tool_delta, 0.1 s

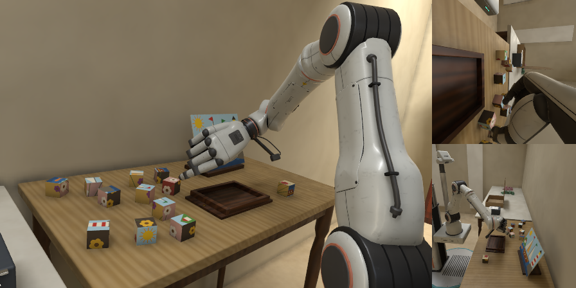R -39 270 822, -72 64 27, -35 0 -93, 39, tips 21 24 177, 21 108 178, 9 62 105, -14 57 94, -30 55 85. Base. Camera 349, 2 21 98, 99 -11 0

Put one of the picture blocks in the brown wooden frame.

R501501513500500500501t499500500i500500500m500500500r500500500l500500500 B500500500
